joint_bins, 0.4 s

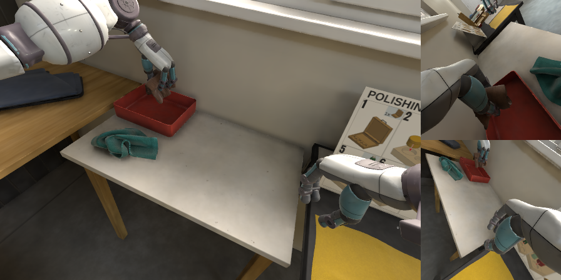R joints 96 74 -93 116 74 -40 7, 626 -310 167, 0 0 -100, 78 62 0, 30, tips 21 33 153, 30 83 155, 6 83 154. L joints 76 27 -34 58 77 -83 -82, 888 231 145, 20 0 -98, 0 100 0, 19, tips 20 -14 157, 29 -51 150, 7 -56 150. Torso joints 494. Base. Camera 335 -158 514, 70 23 -68, 40 -91 11

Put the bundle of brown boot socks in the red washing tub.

128 128 128 128 128 128 128 65 128 128 128 128 128 128 128 128 128 128 128 129 127 128 129 126 8 128 128 128 128 128 128 128 128 128 128 128 128 128
